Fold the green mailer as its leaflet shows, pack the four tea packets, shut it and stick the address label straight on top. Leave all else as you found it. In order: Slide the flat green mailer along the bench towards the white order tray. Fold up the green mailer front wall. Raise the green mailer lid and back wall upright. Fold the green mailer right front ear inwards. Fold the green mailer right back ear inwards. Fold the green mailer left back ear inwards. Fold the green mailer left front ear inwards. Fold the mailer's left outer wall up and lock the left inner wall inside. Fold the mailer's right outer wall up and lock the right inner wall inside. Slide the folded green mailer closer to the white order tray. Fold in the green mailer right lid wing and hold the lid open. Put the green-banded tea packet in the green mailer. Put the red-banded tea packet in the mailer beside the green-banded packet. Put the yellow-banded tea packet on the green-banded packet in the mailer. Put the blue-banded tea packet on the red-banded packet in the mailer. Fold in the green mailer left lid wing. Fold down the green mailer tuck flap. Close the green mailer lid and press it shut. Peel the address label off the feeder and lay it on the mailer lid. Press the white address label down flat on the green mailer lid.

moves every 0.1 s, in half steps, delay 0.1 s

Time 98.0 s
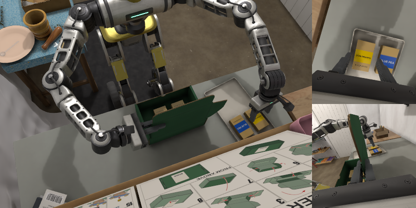C566 R506709325590521538539500408008e411704361 L605744347511598481413500451068e584687428

L501536497
L501542497
L501534497
L502520499
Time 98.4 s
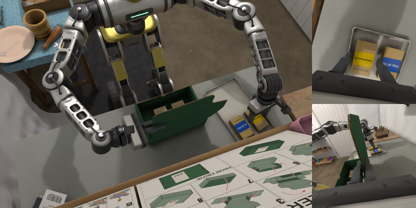C566 R506709325590521538539500408008e411704361 L605751347511598481413500451068e584690427

L500508500
hold
hold
L500500500500500500497
hold
